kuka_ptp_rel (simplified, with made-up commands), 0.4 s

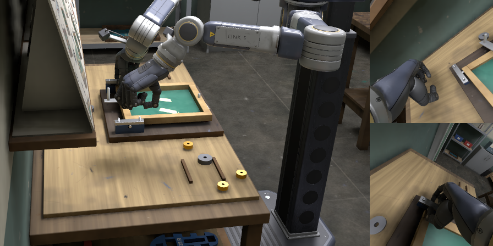R joints -20 93 -111 42 80 -104 153, 561 27 56, 21 2 -98, 1 -100 -2, 6, tips 17 32 106, 19 61 108, 6 45 63, -10 43 56, -22 42 51. L joints 71 95 -88 90 81 -57 23, 549 367 130, 0 0 -100, -100 0 0, 13, tips 18 -27 106, 17 -67 108, 6 -43 74, -10 -40 66, -21 -39 60. Torso joints 506. Base. Camera 730 1577 727, -21 -86 -46, -98 21 5

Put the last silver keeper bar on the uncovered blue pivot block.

R: PTP_REL {A1 0.69, A2 0.30, A3 0.39, A4 2.34, A5 0.09, A6 -0.52, A7 1.58}
R: GRIP(0.0)
L: PTP_REL {A1 0.21, A2 0.05, A3 0.07, A4 0.25, A5 0.00, A6 0.00, A7 0.06}
